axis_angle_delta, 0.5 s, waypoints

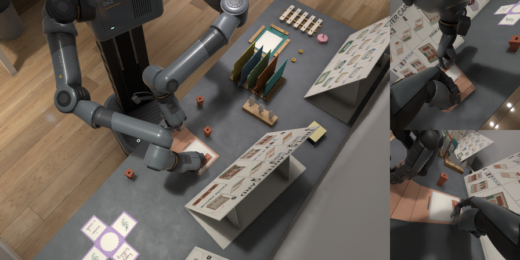R 653 -78 13, -1 -1 -100, 24 97 -2, 0, tips 35 77 95, 30 110 120, 6 40 64, -13 38 60. L 498 -60 66, -17 -3 -99, -97 -18 17, 0, tips 17 -41 124, 24 -55 125, 6 -53 125, -13 -42 56. Camera 1075 -305 1195, -40 24 -88, 52 85 0

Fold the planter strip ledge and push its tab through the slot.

right position: -0.2 -0.2 -1.3; rotation: -0.97 0.15 -0.17 3.0; thumb: 0.0 0.0 0.0; index: -0.1 -0.7 0.3; middle: 0.0 0.0 0.0; ring: 0.0 0.0 0.0
left position: 0.2 0.0 -0.1; rotation: -0.08 0.98 -0.15 0.3; gripper: 0.6; thumb: 0.0 0.6 0.0; index: 0.1 -0.6 0.0; middle: 0.0 -0.5 0.0; ring: 0.0 0.0 0.1
